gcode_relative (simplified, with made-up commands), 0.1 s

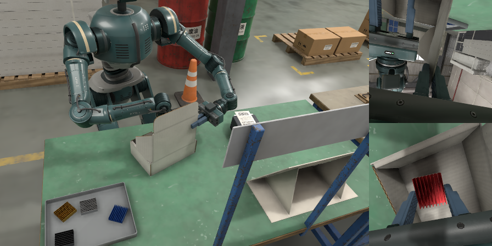R 449 -25 842, 2 21 -98, 99 -14 -1, 49. L 537 18 962, -1 -98 -17, 100 -2 3, 7. Base. Camera 1131 -572 1679, -56 51 -65, 62 78 9

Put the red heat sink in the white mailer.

T1 G91 G1 X0.9 Y0.6 Z-9.7 A0.2 B0.2 C1.3 S43.3
T2 G91 G1 X0.0 Y0.0 Z0.0 A0.0 B0.0 C0.0 S0.4
